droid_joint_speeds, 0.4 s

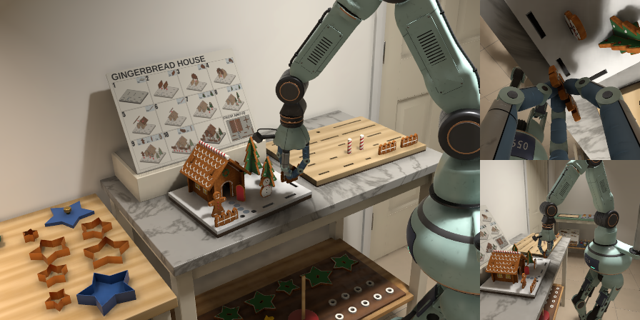R joints 2 15 122 -5 34 100, 395 -26 959, 3 -5 -100, -14 -99 5, 3, tips 0 -9 145, 11 7 147, -6 1 145. Torso joints 289. Camera 101 1226 1628, 30 -85 -44, -95 -31 -5

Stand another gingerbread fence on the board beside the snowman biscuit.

[-0.31, 0.32, -0.31, -0.14, -0.04, 0.39, 1.00, 0.000, 0.000, 0.000, 0.000, 0.000, 0.000, 0.000, 0.000, 0.000, 0.000]
